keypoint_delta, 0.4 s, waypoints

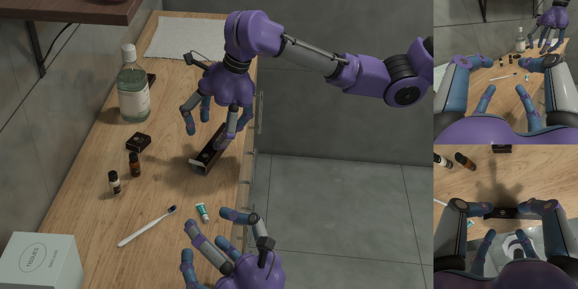R -16 770 1009, -29 96 -1, 90 28 32, 80, tips 0 -50 179, 49 0 179, 0 49 179, -49 0 179. L -19 737 645, -55 1 84, 67 -60 45, 80, tips 0 50 179, 50 0 179, 0 -50 179, -49 0 179. Camera 873, 0 63 78, 100 0 0

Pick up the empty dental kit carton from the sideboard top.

R459570493561538499576484505t500499500i500500500m500500500r500500500 L500500500497503498503497502t500499500i500500500m500500500r500500500
